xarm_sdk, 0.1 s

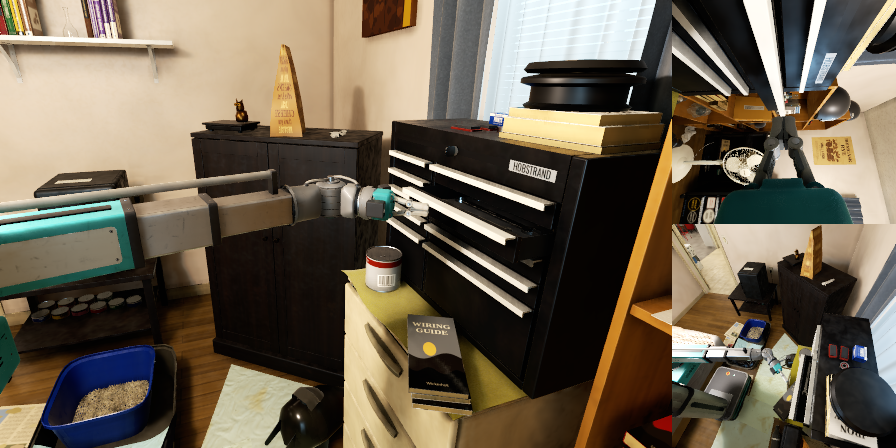R 77 -848 346, -64 -77 -2, -1 -1 100, 0. Camera -549 -442 583, 88 -32 -35, -34 -94 0
arm.set_servo_cartesian([77.1, -848.2, 345.7, 90.9, 0.1, -39.5])
arm.set_gripper_position(0)

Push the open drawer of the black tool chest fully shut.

arm.set_servo_cartesian([77.0, -848.2, 322.5, 90.0, 0.1, -39.5])
